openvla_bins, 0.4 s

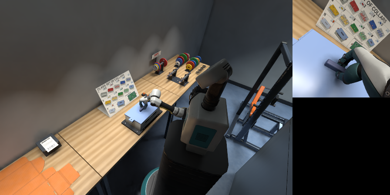R -25 90 1371, -5 77 63, -78 -42 46, 11, tips 15 33 125, 24 59 126, 6 59 125, -10 42 56, -22 42 51. Base. Camera 1099, 5 -75 -65

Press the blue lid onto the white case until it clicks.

127 132 132 134 124 133 1 128 128 128 128 128 128 128 128 128 128 128 128 128 128 128 128 128 128
